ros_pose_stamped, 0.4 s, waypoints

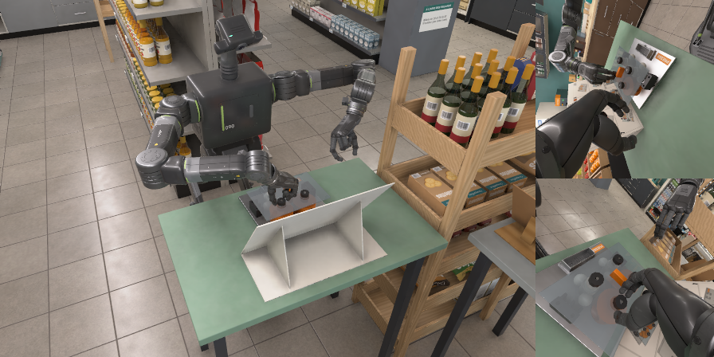R 448 -20 106, 0 -1 -100, -20 98 -1, 33, tips 15 23 124, 24 71 125, 6 71 125, -10 40 66, -22 39 59. L 418 257 172, 48 4 -88, 6 99 9, 45, tips 15 -17 124, 24 -76 125, 6 -77 125, -10 -40 66, -21 -39 59. Base. Camera 1319 -508 992, -70 35 -63, 46 89 -1
right_pose: {position: {x: 0.4484, y: -0.0201, z: 0.1061}, orientation: {x: 0.099, y: -0.995, z: 0.003, w: 0.002}}
right_gripper: {position: 0.0329}
right_thumb: {thumb_x: 0.0151, thumb_y: 0.0229, thumb_z: 0.1242}
right_index: {index_x: 0.0239, index_y: 0.0706, index_z: 0.1253}
right_middle: {middle_x: 0.0060, middle_y: 0.0710, middle_z: 0.1253}
right_ring: {ring_x: -0.0102, ring_y: 0.0401, ring_z: 0.0657}
right_little: {little_x: -0.0215, little_y: 0.0389, little_z: 0.0594}
left_pose: {position: {x: 0.4184, y: 0.2572, z: 0.1720}, orientation: {x: 0.042, y: 0.968, z: 0.034, w: 0.247}}
left_gripper: {position: 0.0448}
left_thumb: {thumb_x: 0.0150, thumb_y: -0.0170, thumb_z: 0.1240}
left_index: {index_x: 0.0241, index_y: -0.0764, index_z: 0.1251}
left_middle: {middle_x: 0.0063, middle_y: -0.0772, middle_z: 0.1255}
left_ring: {ring_x: -0.0098, ring_y: -0.0403, ring_z: 0.0659}
left_little: {little_x: -0.0210, little_y: -0.0392, little_z: 0.0593}
base: {forward: 0.0000, left: 0.0000, turn_left: 0.000}

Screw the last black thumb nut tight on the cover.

right_pose: {position: {x: 0.4487, y: -0.0175, z: 0.1005}, orientation: {x: 0.549, y: -0.836, z: 0.001, w: -0.002}}
right_gripper: {position: 0.0238}
right_thumb: {thumb_x: 0.0150, thumb_y: 0.0279, thumb_z: 0.1242}
right_index: {index_x: 0.0238, index_y: 0.0656, index_z: 0.1253}
right_middle: {middle_x: 0.0059, middle_y: 0.0658, middle_z: 0.1252}
right_ring: {ring_x: -0.0102, ring_y: 0.0405, ring_z: 0.0655}
right_little: {little_x: -0.0213, little_y: 0.0389, little_z: 0.0594}
left_pose: {position: {x: 0.4183, y: 0.2579, z: 0.1721}, orientation: {x: 0.042, y: 0.967, z: 0.034, w: 0.247}}
left_thumb: {thumb_x: 0.0149, thumb_y: -0.0174, thumb_z: 0.1240}
left_index: {index_x: 0.0242, index_y: -0.0759, index_z: 0.1251}
left_middle: {middle_x: 0.0063, middle_y: -0.0772, middle_z: 0.1254}
left_ring: {ring_x: -0.0099, ring_y: -0.0401, ring_z: 0.0651}
left_little: {little_x: -0.0207, little_y: -0.0392, little_z: 0.0594}
